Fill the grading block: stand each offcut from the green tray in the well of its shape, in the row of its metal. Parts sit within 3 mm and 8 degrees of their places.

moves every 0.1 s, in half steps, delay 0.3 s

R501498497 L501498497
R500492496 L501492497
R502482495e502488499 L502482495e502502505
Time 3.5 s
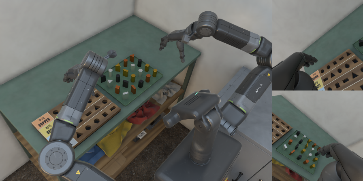C549 R550666451500600500425500566096t515488623i521606624m504606625r487607622l472604602e642641421 L457680410500600500575500434096t515512623i521394624m504394625r487393622l472396602e454662324

R504470494e505472498 L504468494e504496509
R504458494503500501500e506458495 L502458495503500501500e508484507
R502450495e502450495 L502450495e512476508
R500442496e499446494 L500444496e516470510
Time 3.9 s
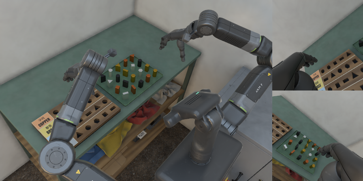C549 R550664451500600500425500566096t515488623i521606624m504606625r487607622l472604602e642640421 L457677410500600499575500434096t515512623i521394624m504394625r487393622l472396602e454662324

R498446496e499446494 L499446498e516468510
R499454498e502450495 L499456498e513468505
R499458498e502452495 L499458498e512468503
R499456498e502452495 L499458498e512466503
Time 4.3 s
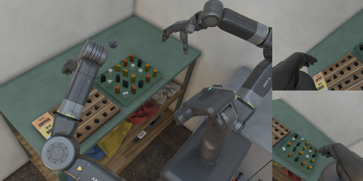C549 R551651450500600501425499566096t515488623i521606624m504606625r487607622l472604602e643627419 L458665409500600500575500434096t515512623i521394624m504394625r487393622l472396602e457656326

R498456496e500452496 L498456496e511466504
R498458496e501454497 L498458496e510466502
R499460498e502456499 L498460496e511468504
R499458498e502454499 L499460498e511466504
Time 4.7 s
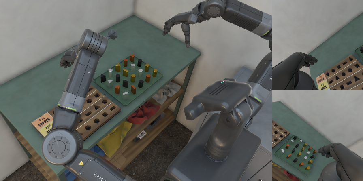C549 R551644451500600500425499566096t515488623i521606624m504606625r487607622l472604602e643619419 L457657409500600500575500434096t515512623i521394624m504394625r487393622l472396602e459650327

R499454498e499452498 L499456498e511464506
R499452498e499452498 L499454498e510464507
R498456496e500454500 L499458498500500500500e510466507
R498456496500500500500e500454500 L499458498e510468508
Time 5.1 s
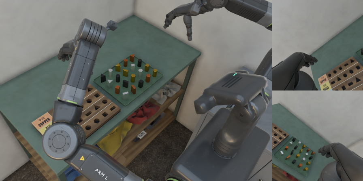C549 R551635451500600500425499566096t515488623i521606624m504606625r487607622l472604602e643609418 L457648409500600500575500434096t515512623i521394624m504394625r487393622l472396602e461643327

R497458499e498456501 L499458498e509470509
R497462499e499460503 L498464496e507474510
R499468498500500500500e502462504 L498470496500500500500e506480508
R501480497e502474504 L498480496e505492511
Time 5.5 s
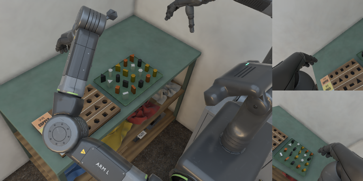C549 R550625451500600500425500566096t515488623i521606624m504606625r487607622l472604602e643597418 L457638410500600500575500433096t515512623i521394624m504394625r487393622l472396602e463635329

Re501492502 Le505502511
R500498496 L501498497
hold
hold
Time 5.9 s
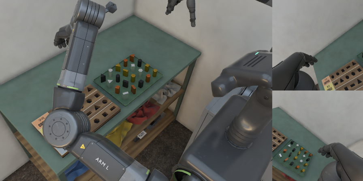C549 R550621451500600500425500566096t515488623i521606624m504606625r487607622l472604602e643591418 L457634410500600500575500433096t515512623i521394624m504394625r487393622l472396602e464632330

R500494496
B502501500
B509505497
B521511494
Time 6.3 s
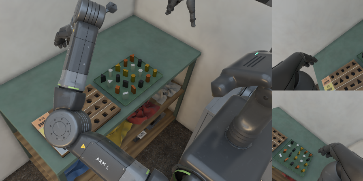C549 R550621451500600500425500566096t515488623i521606624m504606625r487607622l472604602e643591418 L457634410500600500575500433096t515512623i521394624m504394625r487393622l472396602e464633331

B534518490
B544524487
B551528485
B552528485
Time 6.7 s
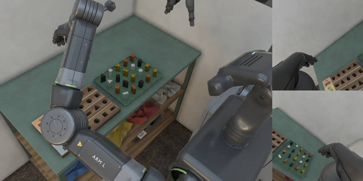C549 R548620452499600500426499567096t515488623i521606624m504606625r487607622l472604602e639591419 L454633412499600500574501433096t515512623i521394624m504394625r487393622l472396602e460633333

B549526486
B543523488
B532517491
B520510494
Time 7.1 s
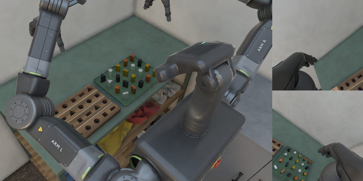C549 R526621459500600500429500570096t515488623i521606624m504606625r487607622l472604602e620591421 L430635423501600500571500430096t515512623i521394624m504394625r487393622l472396602e438633342

hold
hold
hold
hold
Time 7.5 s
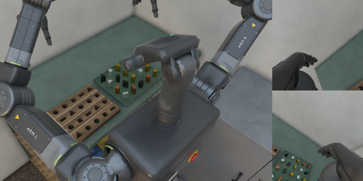C549 R516621464500600500431500572096t515488623i521606624m504606625r487607622l472604602e608592423 L420635430500600500569500428096t515512623i521394624m504394625r487393622l472396602e422633351

hold
hold
hold
hold
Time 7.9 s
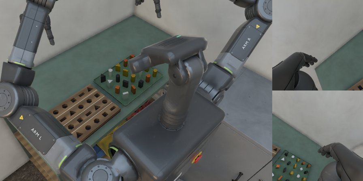C549 R519620463499600500431499572096t515488623i521606624m504606625r487607622l472604602e608592424 L423634430500600500569500428096t515512623i521394624m504394625r487393622l472396602e423633351

L505496496500500500500
hold
hold
hold
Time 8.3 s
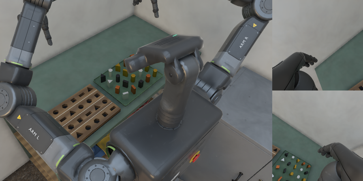C549 R517621464500600500431500572096t515488623i521606624m504606625r487607622l472604602e608591424 L421634430500600500569500428096t515512623i521394624m504394625r487393622l472396602e423633351

Ri501500500r500487501l500497502
Ri502500500m501500500r500460494l502476507
Ri502500500m502500500r502440468l506444494
Rm502500500r503451451l507440465
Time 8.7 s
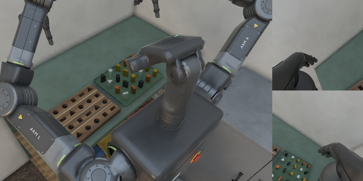C549 R517621464500600500431500572096t515488623i521606624m504606625r487603622l472604603e608591424 L421634430500600500569500428096t515512623i521394624m504394625r487393622l472396602e423633351

Rr503477455l504464454
Rl501493468
Rr500500492l500501486
Rr500500497
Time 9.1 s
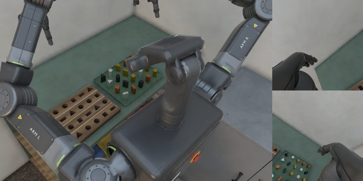C549 R517621464500600500431500572096t515488623i523606624m506606625r490541582l479540583e608591424 L421634430500600500569500428096t515512623i521394624m504394625r487393622l472396602e423633351

R501498497l501500497
R508500503500502500500
R520504511499504503500
R532508518500506504500
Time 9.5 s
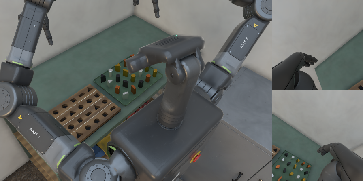C549 R517621464500600500431500572096t515488623i523606624m506606625r490540567l479539560e608591424 L421634430500600500569500428096t515512623i521394624m504394625r487393622l472396602e423633351

R543514527498506505500
R552520532495508504500
R558530535495510504500
R559542537494510507500
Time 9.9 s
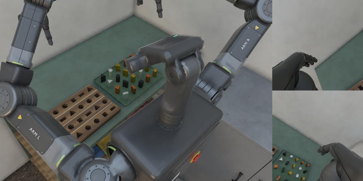C549 R524623468497600499433499575096t515488623i523606624m506606625r490540566l479539560e613597425 L421634430500600500569500428096t515512623i521394624m504394625r487393622l472396602e423633351

R556554536493508508500
R551568536492506506500
R541578532489504505500
R524586524489500505500
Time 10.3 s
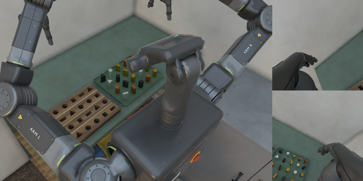C549 R536632477492599494439499579096t515488623i523606624m506606625r490540566l479539560e621611428 L421634430500600500569500428096t515512623i521394624m504394625r487393622l472396602e423633351

R506592519489496505500
R485594511490492502500
R466594502492488501500e474604534
R447590493494482501500e457608537
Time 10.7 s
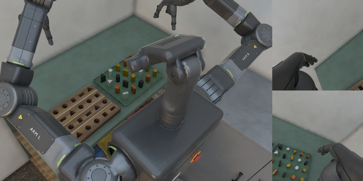C549 R541650483487598486439503579096t515488623i523606624m506606625r490540566l479539560e624635435 L422634430500600500569500428096t515512623i521394624m504394625r487393622l472396602e423633351

R428582487497478499500e439600541
R416568483504474498500e430584538
R405558475507470497500e422574536
R400544468510470498500e416562532
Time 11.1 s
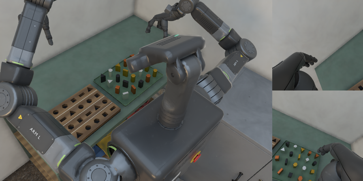C549 R533668483488597480431507572096t515488623i523606624m506606625r490540566l479539560e619651440 L421634430500600500569500428096t515512623i521394624m504394625r487393622l472396602e422633351

R400528464512470497500e414550528
R401518461514470498500
R407510459514472498500
R418502460514476498500
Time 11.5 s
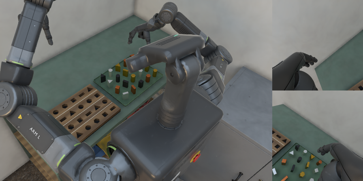C549 R513680478494598483417505556096t515488623i523606624m506606625r490540566l479539560e602668448 L421634430500600500569500428096t515512623i521394624m504394625r487393622l472396602e423633351

R429498460514478498500
R440494466513482499500
R455492472511486500500
R469494479509490500500
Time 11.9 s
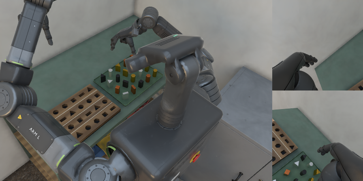C549 R492682469499600494407502537096t515488623i523606624m506606625r490540566l479539560e581674453 L421634430500600500569500428096t515512623i521394624m504394625r487393622l472396602e423633351

R483496486
hold
R500496496500500500500
hold
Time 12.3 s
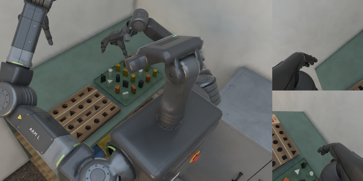C549 R485682465500600500405500530096t515488623i523606624m506606625r490540566l479539560e574675454 L421634430500600500569500428096t515512623i521394624m504394625r487393622l472396602e423633351

hold
hold
hold
R500496496
R499496494
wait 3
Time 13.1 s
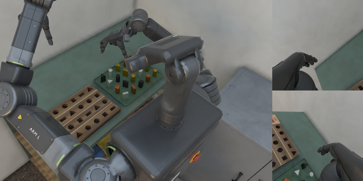C549 R485681465500600500405500530096t515488623i523606624m506606625r490540566l479539560e574675454 L421634430500600500569500428096t515512623i521394624m504394625r487393622l472396602e423633351

R503516492t500505501i500491501m500494500
R506536489t500511501i500486501m500489500
R511556486t500511501i501486500m500488500
R512568483t500513500i501489500m500488500
R511576482t500512500i500488500m500488500
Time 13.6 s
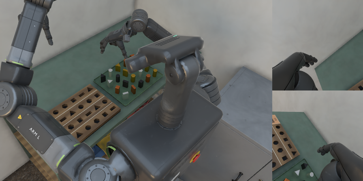C549 R485684464500600500405500530095t515491624i523599625m506603625r490540566l479539560e576677453 L421634430500600500569500428096t515512623i521394624m504394625r487393622l472396602e423633351

R510578482t500512500i500487500m500488500
R509576487t500512500i500488500m500488500
R508580488t500511500i500495500m500488500
R506580489t500508500i500496500m500495500
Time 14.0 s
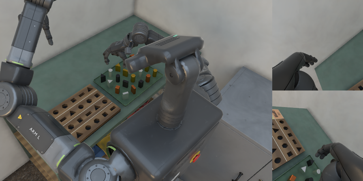C549 R488699461500600500405500530063t515507624i524582625m506587625r490540566l479539560e583683449 L421634430500600500569500428096t515512623i521394624m504394625r487393622l472396602e423633351

R505578491t500502500m500496500
R504572494t500499500i500499500m500499500
R502564495t500504499i500497499m500496499r500501499l500500499
R500546496t500502500i499500500m500499500l499500500
